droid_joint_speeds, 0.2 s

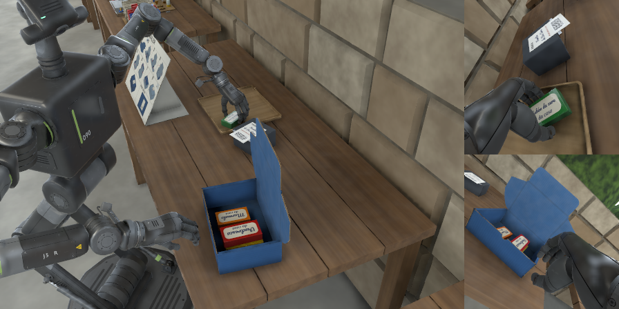R joints 73 79 -91 126 60 -14 16, 419 -198 152, 30 30 -91, 64 64 42, 31, tips 15 24 124, 21 70 125, 4 69 126, -12 70 121, -27 72 110. L joints 62 102 -100 95 141 -25 -70, 295 555 27, 0 0 -100, -93 36 0, 59, tips 15 -9 125, 21 -83 126, 4 -82 126, -13 -82 121, -28 -82 109. Torso joints 293. Base. Camera 810 -832 973, -28 74 -61, 95 31 -6

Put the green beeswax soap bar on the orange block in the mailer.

[0.00, 0.00, 0.00, 0.00, 0.00, 0.00, 0.00, 0.68, 0.000, 0.000, 0.000, 0.000, 0.000, 0.000, 0.000, 0.000, 0.000, 0.000, 0.000, 0.000, 0.000, 0.000, 0.000, 0.00, 0.00, 0.00, 0.00, 0.00, 0.00, 0.00, 0.47, 0.000, -0.012, 0.000, 0.000, 0.013, 0.000, 0.000, 0.019, 0.000, 0.000, 0.015, 0.000, 0.000, 0.019, -0.001, 0.000, 0.000, 0.000, 0.00]
